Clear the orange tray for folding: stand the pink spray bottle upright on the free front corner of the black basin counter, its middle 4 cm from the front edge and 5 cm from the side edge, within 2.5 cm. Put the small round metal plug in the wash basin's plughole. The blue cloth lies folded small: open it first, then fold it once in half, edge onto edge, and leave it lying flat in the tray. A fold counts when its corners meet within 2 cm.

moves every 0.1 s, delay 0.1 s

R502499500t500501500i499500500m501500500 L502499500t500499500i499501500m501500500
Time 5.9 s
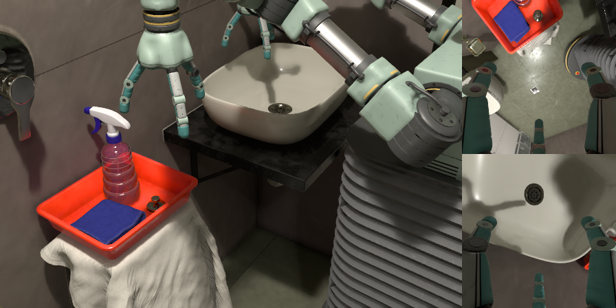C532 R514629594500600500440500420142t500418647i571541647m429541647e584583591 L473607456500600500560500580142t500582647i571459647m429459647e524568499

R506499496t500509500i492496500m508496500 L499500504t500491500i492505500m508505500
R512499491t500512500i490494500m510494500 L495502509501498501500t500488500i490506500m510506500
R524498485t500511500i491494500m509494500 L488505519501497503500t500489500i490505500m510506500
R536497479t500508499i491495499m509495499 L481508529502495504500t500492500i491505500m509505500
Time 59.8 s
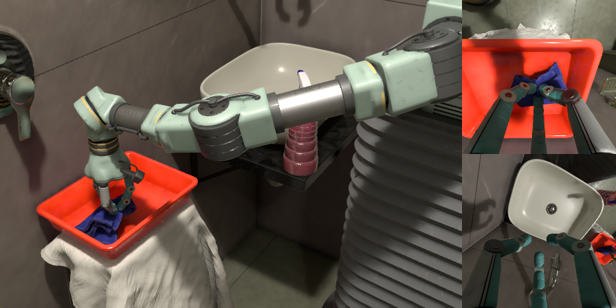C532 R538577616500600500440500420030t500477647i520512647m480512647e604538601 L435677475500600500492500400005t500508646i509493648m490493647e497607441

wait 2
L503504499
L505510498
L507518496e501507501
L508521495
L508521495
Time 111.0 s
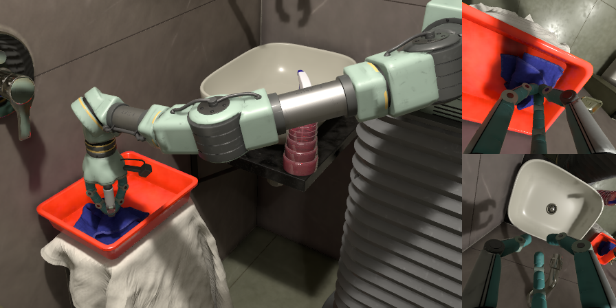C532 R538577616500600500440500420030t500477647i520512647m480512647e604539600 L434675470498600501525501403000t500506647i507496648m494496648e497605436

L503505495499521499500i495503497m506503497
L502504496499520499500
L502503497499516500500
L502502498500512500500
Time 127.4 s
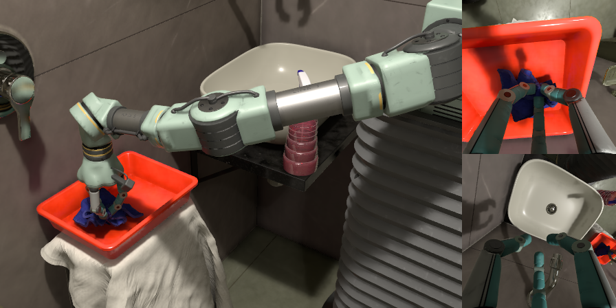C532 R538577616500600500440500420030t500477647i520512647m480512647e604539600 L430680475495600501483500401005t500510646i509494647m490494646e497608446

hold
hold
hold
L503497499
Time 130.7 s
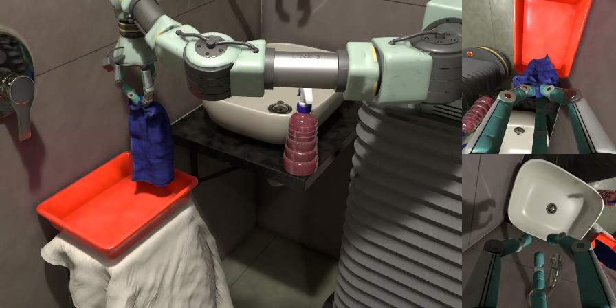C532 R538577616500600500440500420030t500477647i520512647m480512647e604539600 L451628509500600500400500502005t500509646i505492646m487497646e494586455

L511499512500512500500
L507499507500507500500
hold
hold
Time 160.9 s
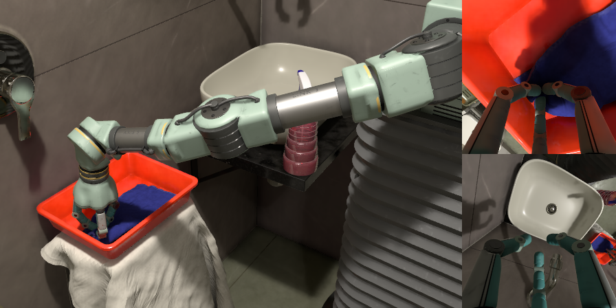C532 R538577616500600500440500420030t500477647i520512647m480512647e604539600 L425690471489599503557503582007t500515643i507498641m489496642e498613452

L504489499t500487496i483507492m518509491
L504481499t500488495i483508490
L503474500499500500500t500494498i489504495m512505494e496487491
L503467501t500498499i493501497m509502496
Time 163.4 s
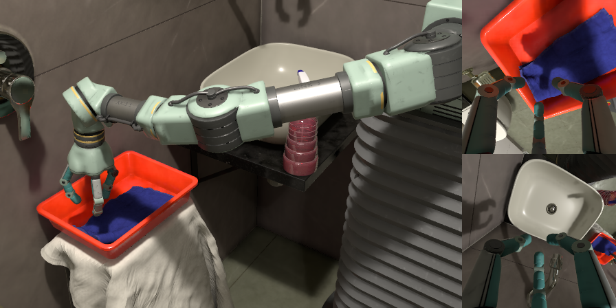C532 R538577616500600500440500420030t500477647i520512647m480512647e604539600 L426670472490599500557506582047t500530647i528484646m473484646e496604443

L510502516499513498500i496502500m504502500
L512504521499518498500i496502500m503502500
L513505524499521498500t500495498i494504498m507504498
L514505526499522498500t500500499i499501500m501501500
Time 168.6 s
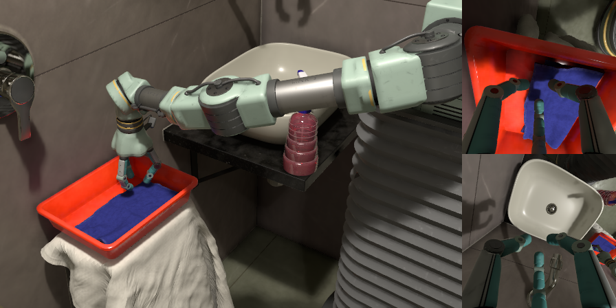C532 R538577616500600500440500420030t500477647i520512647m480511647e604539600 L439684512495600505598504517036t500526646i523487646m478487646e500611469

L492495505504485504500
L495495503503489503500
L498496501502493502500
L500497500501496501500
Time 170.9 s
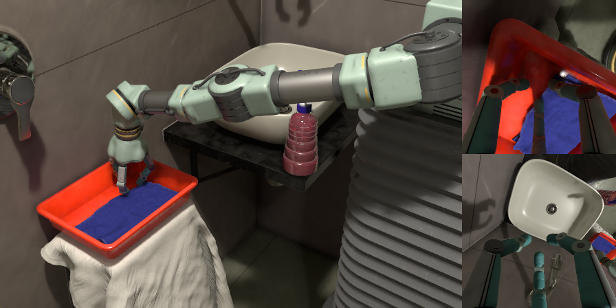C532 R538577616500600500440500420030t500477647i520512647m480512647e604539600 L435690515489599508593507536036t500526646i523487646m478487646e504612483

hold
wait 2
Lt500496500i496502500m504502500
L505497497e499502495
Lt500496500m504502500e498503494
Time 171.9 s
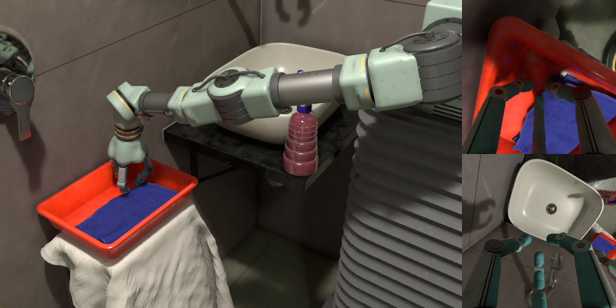C532 R538577616500600500440500420030t500477647i520512647m480512647e604539600 L435690515489599508593508536021t500519646i517490646m484491647e503612480

Lt500496500i496502500m504503500
Lt500496500i496503500m504503500
Lt500496500i496503500m505502500
Lt500496500i496503500m505502500
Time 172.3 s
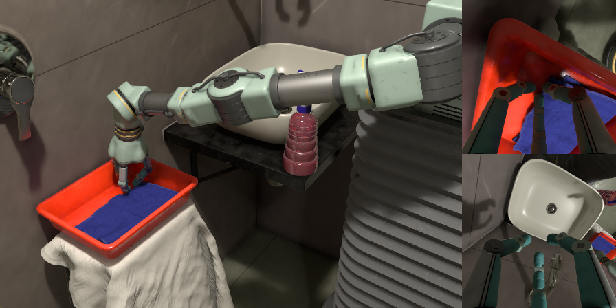C532 R538577616500600500440500420030t500477647i520512647m480512647e604539600 L435690515489599508593508536010t500513646i512493647m489494647e503613480

Lt500496500i496502500m505502500
Lt500496500i496502500m505503500
Lt500496500i496502500m505503500
Lt500495500i496503500m505503500
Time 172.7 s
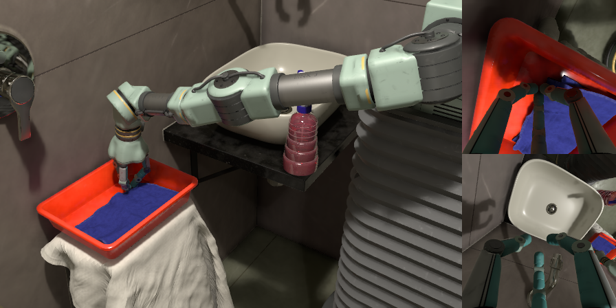C532 R538577616500600500440500420030t500477647i520512647m480512647e604539600 L435690515489599508593508536001t500509647i508495647m494496648e503613480

Lt500495500i495503500m506504499
Lt500494500i494503500
L505497497t500493499i493504499
L506497497t500496498i495503497m506504497
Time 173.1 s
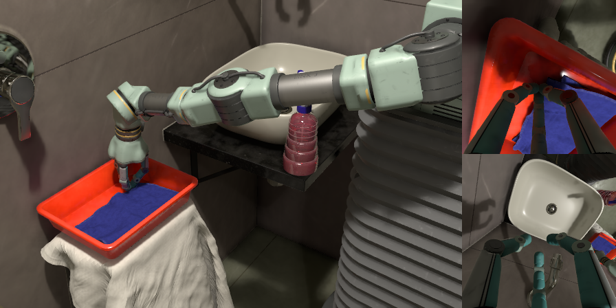C532 R538577616500600500440500420030t500477647i520512647m480512647e604539600 L435690515489599508593508536000t500507649i507496649m494496649e503613479

L507498496t500483490i479512485m522513485
L507498497t500472481i466520470m535521469
L506498496t500465473i459523457m542525455
hold
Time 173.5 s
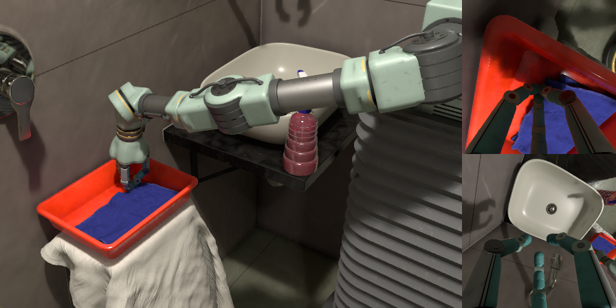C532 R538577616500600500440500420030t500477647i520512647m480512647e604539600 L436690515489599508593508536000t500505647i506497648m496497649e502614474

L505498497i460523458
L505498498t500467474
L505498497
L505497497
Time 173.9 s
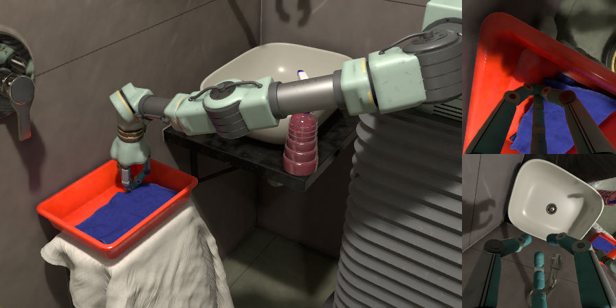C532 R538577616500600500440500420030t500477647i520512647m480512647e604539600 L437690514489599508593508536000t500505647i506497648m496496649e501615471

hold
L504497498
L504498499
hold
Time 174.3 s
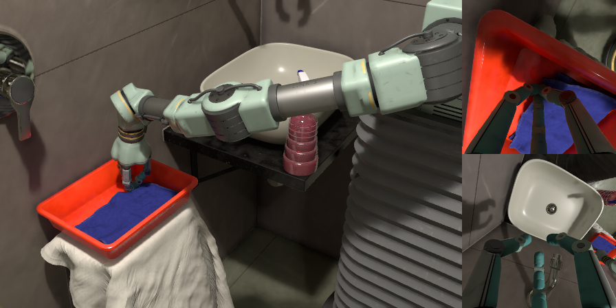C532 R538577616500600500440500420030t500477647i520512647m480512647e604539600 L437690513489599508593508536000t500505647i506497648m496496649e501615469

hold
hold
L505498501499506501500
L506498503499512501500
L508498504498516501500
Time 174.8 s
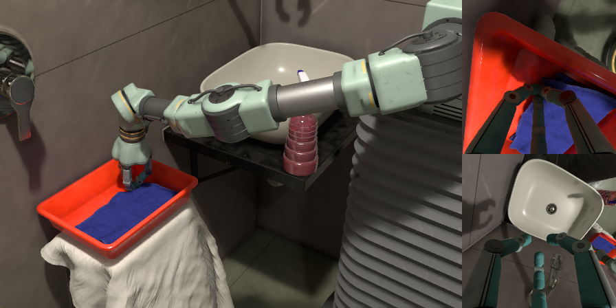C532 R538577616500600500440500420030t500477647i520512647m480512647e604539600 L438690514489599508595508531000t500505647i506497648m496496649e501616469

L508497504498517501500
L508497505498517502500
L508498505498517502500
L508498504498517502500
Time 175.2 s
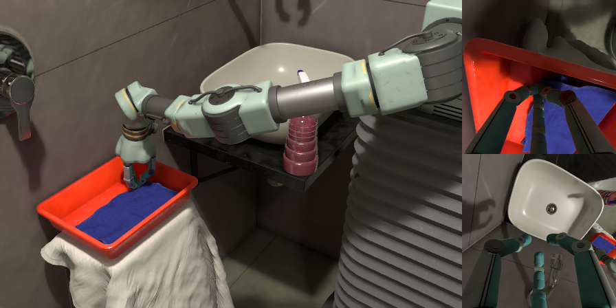C532 R538577616500600500440500420030t500477647i520512647m480512647e604539600 L440690516489599508599511511000t500505647i506497648m496496649e501616468

L508498504498516501500
L506498502499511501500
hold
hold
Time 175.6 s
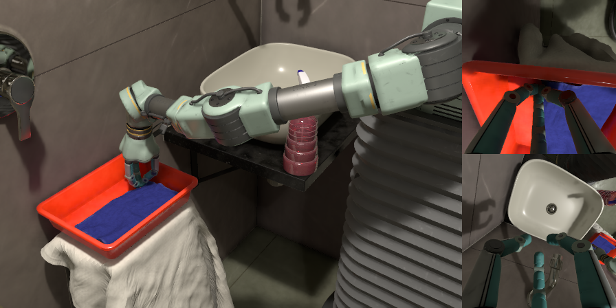C532 R538577616500600500440500420030t500477647i520512647m480512647e604539600 L441690517489599508599512496000t500505647i506497648m496496649e501617468

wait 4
L501497500
hold
hold
L502498499
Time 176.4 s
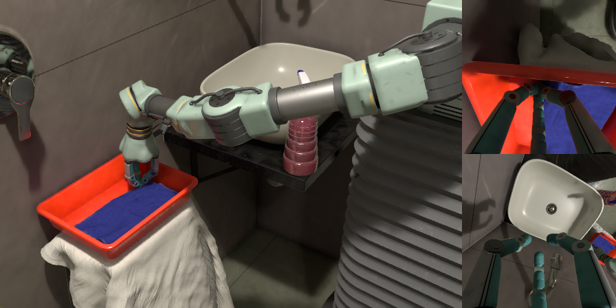C532 R538577616500600500440500420030t500477647i520512647m480512647e604539600 L441690517489599508599512496000t500505647i506497648m496496649e501616468

hold
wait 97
L503493499
L504487498
L504483498e495491496
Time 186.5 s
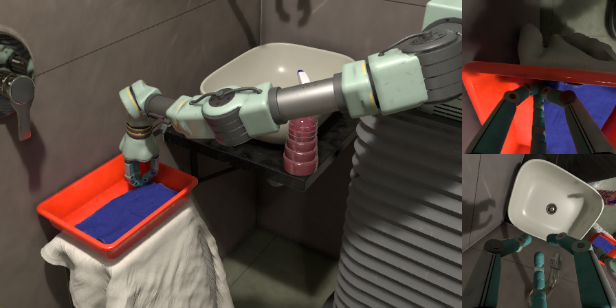C532 R538577616500600500440500420030t500477647i520512647m480512647e604539600 L441689517489599508599512496000t500505647i506497648m496496649e501616467

L504483498
L503487498
hold
Lt500500499i499501498m500501498
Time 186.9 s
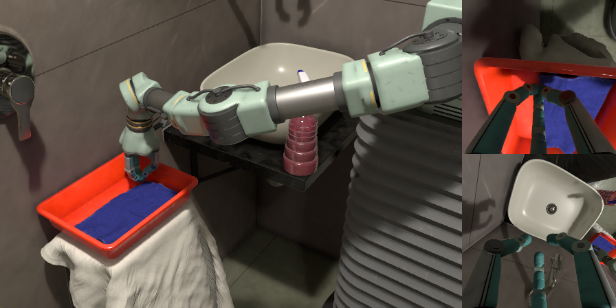C532 R538577616500600500440500420030t500477647i520512647m480512647e604539600 L442685517488599508599512496000t500505647i506497648m496496649e499614464

Lm500500498
Lt500500499i499501498m500500498
L502498500t500489493i486509490m514508490
Lt500493496i491506494m509505494
L501497497500499500500t500496498i494505496m506504496
L499495491500496499500t500506499i503499498m497499498
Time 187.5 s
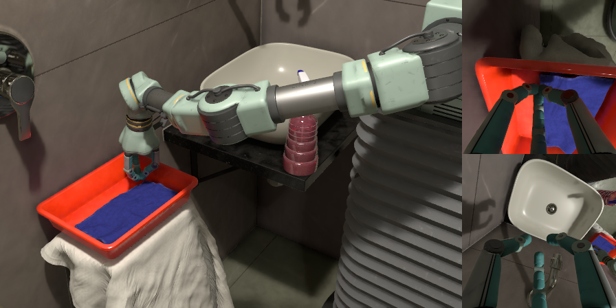C532 R538577616500600500440500420030t500477647i520512647m480512647e604539600 L442685517489599508599512496000t500506646i507496647m494495647e499613464

L495491481500491498500t500515500i512494500m488493500
L492488471500486497500t500517500i515492500m485491500
L490487468500485497500i512493501m488493501
L492489472500487497500i506496500
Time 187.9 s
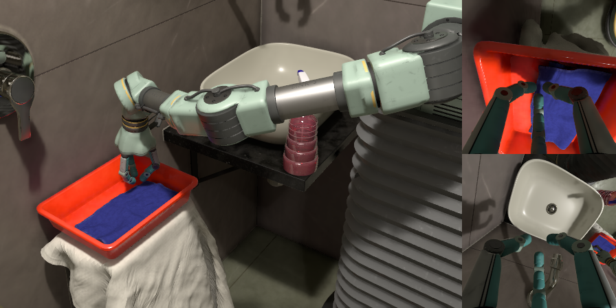C532 R538577616500600500440500420030t500477647i520512647m480512647e604539600 L439682510490599507599509507024t500521646i518491647m484489647e498612459

L495492480500491498500t500501500
L499495489500495499500m499500500
hold
L502497499i499500500
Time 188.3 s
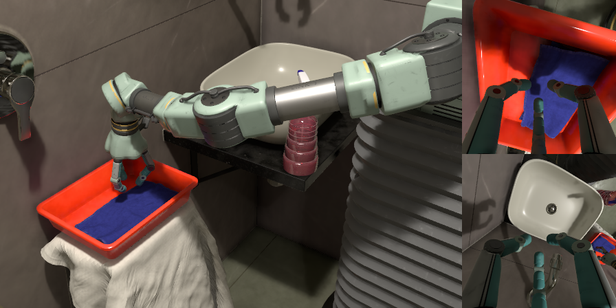C532 R538577616500600500440500420030t500477647i520512647m480512647e604539600 L437680504492599506598507517032t500524647i521489647m480487647e498611457

Lt500499500m500501500
hold
L503498500
L508501499501499501500
L515504498501497501500
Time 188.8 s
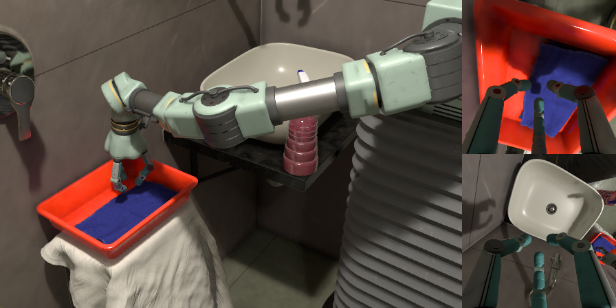C532 R538577616500600500440500420030t500477647i520512647m480512647e604539600 L438681504491599506598507518030t500523646i520489647m480488647e498611456

L524508497502495500500
L529511496503494500500
L529513497503495500500
L524514497503496500500
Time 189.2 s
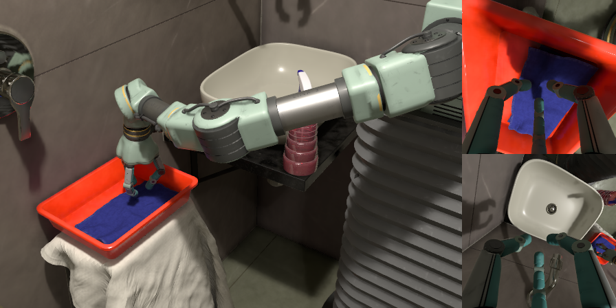C532 R538577616500600500440500420030t500477647i520512647m480512647e604539600 L446684503491599508597507524030t500523646i520489647m480488647e499614446

L515513499502497500500
L508511499
hold
L502502500
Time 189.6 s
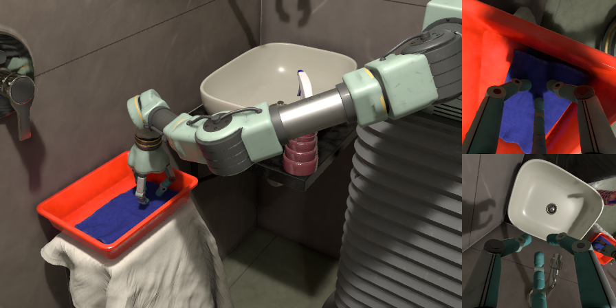C532 R538577616500600500440500420030t500477647i520512647m480512647e604539600 L450689503490599510596507527030t500523646i520489647m480488647e500617443

hold
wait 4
L501498501
hold
hold
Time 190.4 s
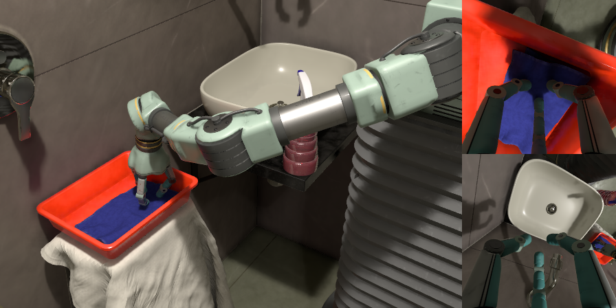C532 R538577616500600500440500420030t500477647i520512647m480512647e604539600 L450689503491599510596507527030t500523646i520489647m480488647e500617443

hold
L502499500499500501500
L503499500497500502500
L506499499
L509498497
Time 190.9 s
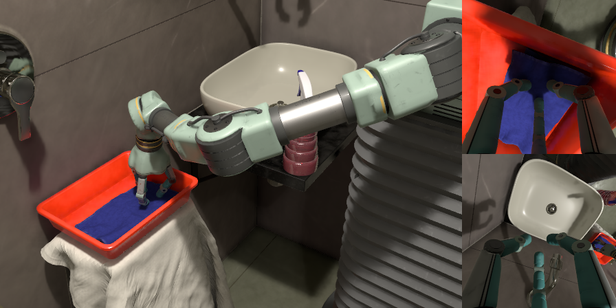C532 R538577616500600500440500420030t500477647i520512647m480512647e604539600 L450689503489599508596508526030t500523646i520489647m480488647e500617444

L511498496
L512498495
L512499495
L511499496
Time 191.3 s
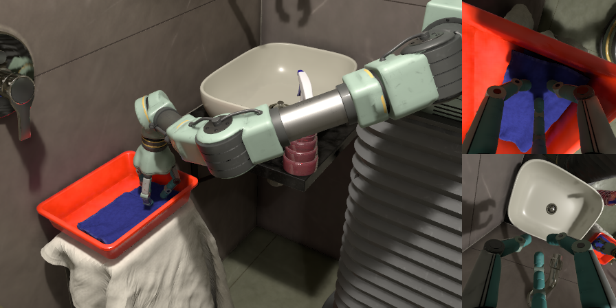C532 R538577616500600500440500420030t500477647i520512647m480512647e604539600 L453689502489599507596509526030t500523646i520489647m480488647e500617440

L509499498
hold
hold
hold
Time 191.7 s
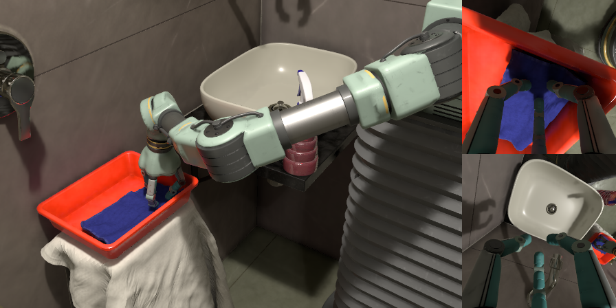C532 R538577616500600500440500420030t500477647i520512647m480512647e604539600 L455689501489599507596509526030t500523646i520489647m480488647e500617439

hold
hold
hold
hold
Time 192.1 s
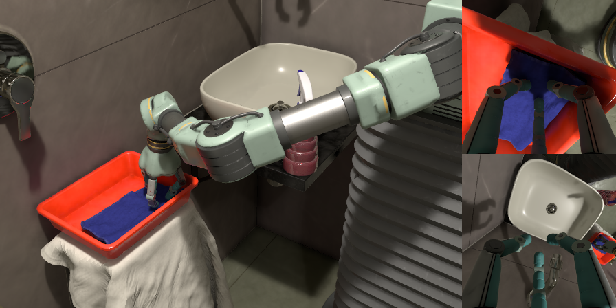C532 R538577616500600500440500420030t500477647i520512647m480512647e604539600 L455689501489599507596509526030t500523646i520489647m480488647e500617439

hold
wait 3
L497498503
L493498505
L489498508
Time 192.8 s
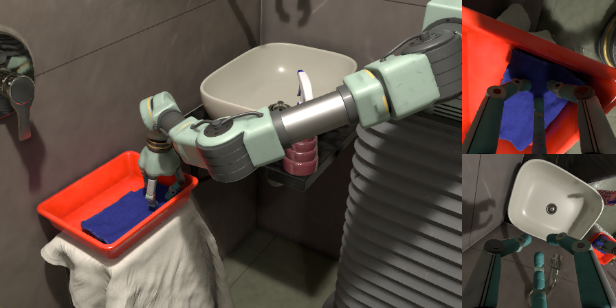C532 R538577616500600500440500420030t500477647i520512647m480512647e604539600 L454689502489599507596509526030t500523646i520489647m480488647e500617440

L488498510
L488498510
L489498509
hold
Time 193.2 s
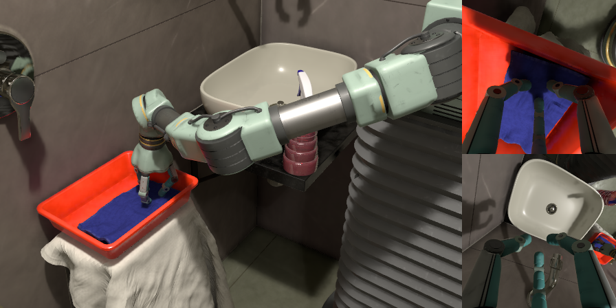C532 R538577616500600500440500420030t500477647i520512647m480512647e604539600 L450689505489599507596508526030t500523646i520489647m480489647e500617446

hold
L500498500
hold
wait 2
L498499501
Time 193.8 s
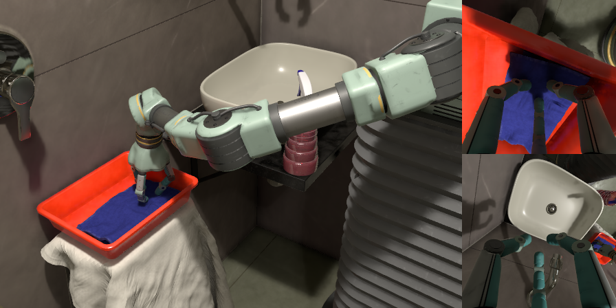C532 R538577616500600500440500420030t500477647i520512647m480512647e604539600 L449689505489599507596509526030t500523646i520489647m480489647e499617447

L495499503
L493498504
L494497504
L496493502
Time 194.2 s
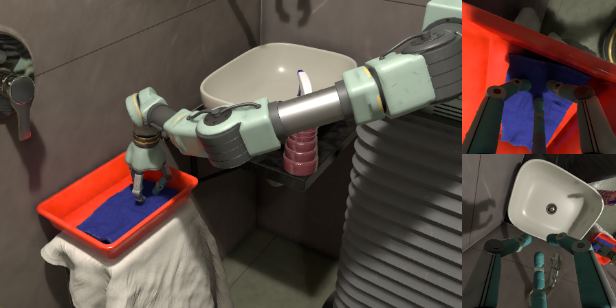C532 R538577616500600500440500420030t500477647i520512647m480512647e604539600 L446689507489599507596509527030t500523646i520489647m480489647e499617451

L500488500
L507486496497502501500
L513488492493503500500
L519492488490505500500
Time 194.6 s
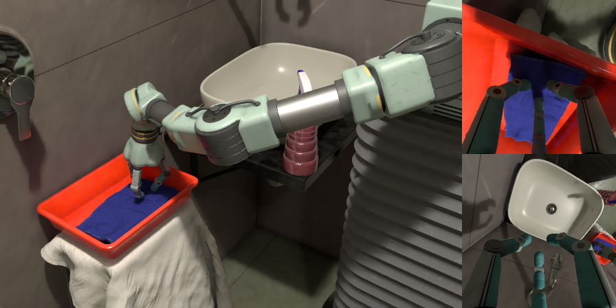C532 R538577616500600500440500420030t500477647i520512647m480512647e604539600 L447686506489599504596510524030t500523646i520489647m480489647e499615449

L522495487488505499500
L520497488490504499500
L515498491492503499500
L509498495
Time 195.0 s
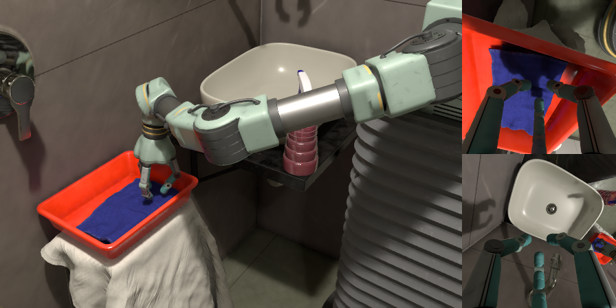C532 R538577616500600500440500420030t500477647i520512647m480512647e604539600 L454685501490599493598511518030t500523646i520489647m480489647e498614447

L505498498
hold
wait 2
L502501500t500504500i503498500m497498500
L502504500499500501500
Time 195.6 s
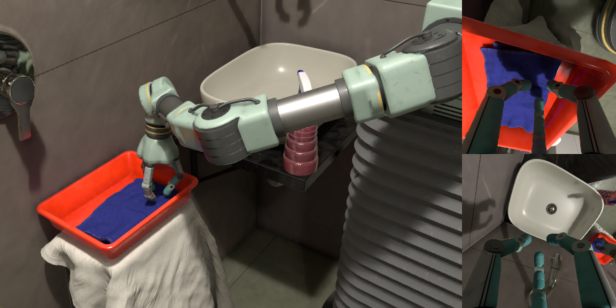C532 R538577616500600500440500420030t500477647i520512647m480512647e604539600 L455685501490599491598511517030t500523646i520489647m480489647e498614447

L502507500
L502507500
L502507500499500501500
L502506500
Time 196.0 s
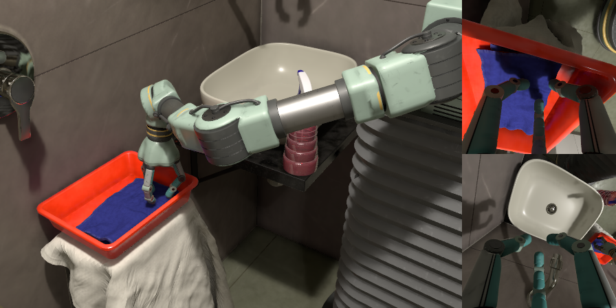C532 R538577616500600500440500420030t500477647i520512647m480512647e604539600 L455688501490599490598512517037t500527646i523487647m477487647e499615448

L501504500
L501501500500500501500
hold
hold
